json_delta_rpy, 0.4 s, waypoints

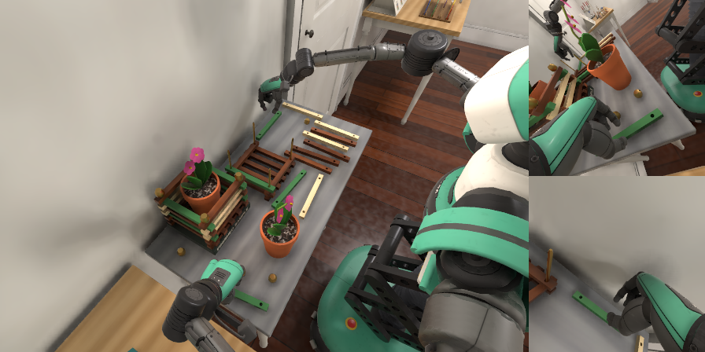R 705 -126 892, 0 0 -100, 98 20 0, 10, tips 15 29 124, 15 65 126, 6 43 74, -10 40 66, -22 39 59. L 410 414 841, -1 0 -100, -25 97 1, 11, tips 15 -29 124, 15 -65 125, 6 -43 74, -10 -40 66, -21 -39 60. Base. Camera 242 513 1514, 37 -49 -79, -80 -60 0

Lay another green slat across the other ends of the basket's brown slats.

{"right": {"position": {"x": 6.2, "y": -7.8, "z": -76.1}, "rotation": {"roll": -0.4, "pitch": -0.1, "yaw": -4.6}, "thumb": {"thumb_x": 0.2, "thumb_y": 0.3, "thumb_z": 0.0}, "index": {"index_x": -0.1, "index_y": -1.1, "index_z": -0.1}, "middle": {"middle_x": -0.1, "middle_y": 0.2, "middle_z": -0.3}, "ring": {"ring_x": -0.1, "ring_y": 0.0, "ring_z": 0.1}, "little": {"little_x": 0.2, "little_y": 0.1, "little_z": 0.0}}, "left": {"position": {"x": -0.2, "y": 0.0, "z": -0.1}, "thumb": {"thumb_x": 0.0, "thumb_y": 0.1, "thumb_z": 0.0}, "index": {"index_x": -0.3, "index_y": -0.6, "index_z": 0.1}, "middle": {"middle_x": -0.1, "middle_y": -0.7, "middle_z": -0.5}, "ring": {"ring_x": 0.0, "ring_y": -0.1, "ring_z": -0.4}, "little": {"little_x": -0.2, "little_y": 0.0, "little_z": -0.5}}, "base": {"forward": 0.0, "left": 0.1, "turn_left": 0.0}}
